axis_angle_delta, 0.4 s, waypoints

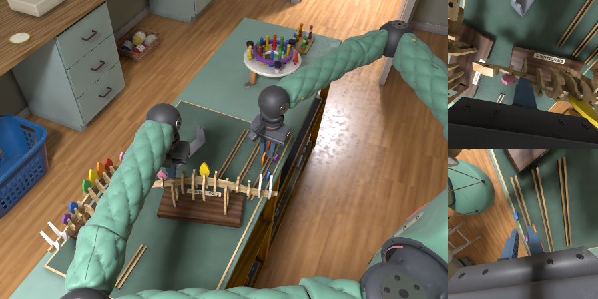R 614 -23 136, 1 0 -100, 95 32 1, 20. L 723 270 170, 0 0 -100, -78 -63 0, 0. Camera 77 652 1069, 50 -46 -73, -67 -74 0

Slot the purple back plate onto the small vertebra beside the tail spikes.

right position: 2.0 -7.7 -5.8; rotation: 0.01 0.03 -1.00 9.4
left position: 0.0 0.0 0.0
